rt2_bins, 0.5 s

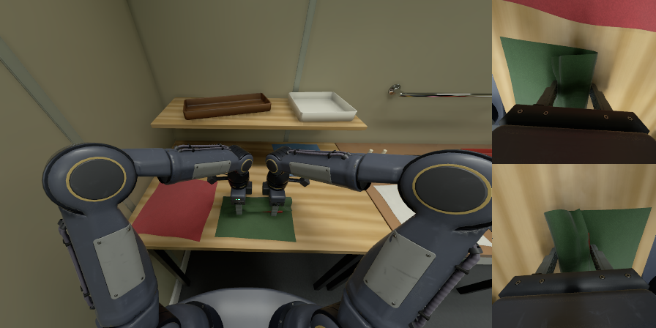R 415 -102 15, 0 0 -100, -100 3 0, 62. L 420 24 15, 0 1 -100, 100 -3 0, 61. Base. Head 0 42. Camera 56 0 549, 74 0 -67, 0 -100 0

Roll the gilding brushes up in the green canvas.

0 133 128 128 128 129 128 127 132 128 128 128 128 128 121 128 128 128 128 128
